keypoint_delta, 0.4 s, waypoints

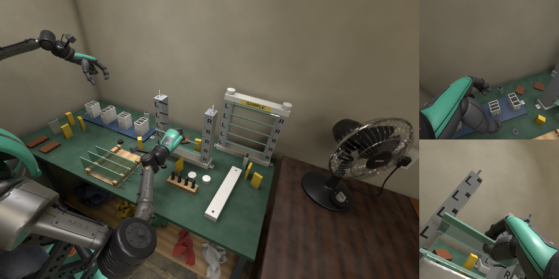R -87 565 715, 33 58 74, 26 -81 52, 0, tips 15 40 124, 24 54 125, 6 56 124, -10 43 56, -22 41 51. L -478 403 904, 42 89 -15, -34 0 -94, 65, tips 15 -6 124, 24 -86 125, 6 -87 125, -10 -41 66, -22 -39 59. Base. Camera 721, 6 62 78, 99 -10 0

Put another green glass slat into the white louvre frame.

R509513505493496506491503501t502515494i497491496m500493497r500500500l501499501 L499500500500499496503499504t500500500i500499500m500499500r500500500l501500500 B500500500
